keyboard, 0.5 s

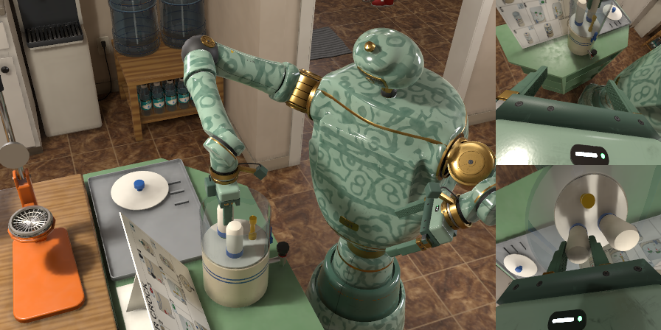R -38 1039 1046, 0 100 0, 25 0 -97, 39. L 332 928 887, -71 66 25, 33 0 94, 110. Base. Camera 1266, 1 65 76, 100 -2 0

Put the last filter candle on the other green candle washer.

R> f1 e7 z10
